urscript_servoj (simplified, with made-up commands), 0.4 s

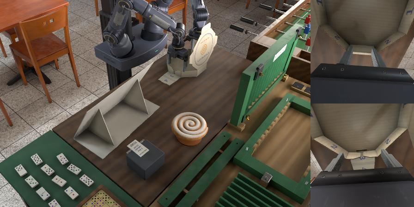R joints -14 35 6 96 -26 58 -55, 468 -98 58, 0 0 -100, 100 0 0, 101. L joints -13 33 6 98 -26 59 -55, 461 107 70, 0 -1 -100, -100 -2 0, 50. Torso joints 418. Base. Camera 1296 -1232 1046, -49 55 -68, 75 66 0
right: servoj([-0.2453, 0.6150, 0.1042, 1.6787, -0.4623, 1.0182, -0.9596])
right: rq_move(20)
left: servoj([-0.2337, 0.5679, 0.1107, 1.7018, -0.4527, 1.0357, -0.9588])
left: rq_move(138)
set_torso([0.418])
set_base([0.000, 0.000, 0.0000])

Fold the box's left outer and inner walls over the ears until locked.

right: servoj([-0.2425, 0.6246, 0.0979, 1.6916, -0.4709, 0.9967, -0.9546])
right: rq_move(21)
left: servoj([-0.2055, 0.5658, 0.1033, 1.7184, -0.4586, 1.0143, -0.9831])
set_base([0.000, 0.000, -0.0002])
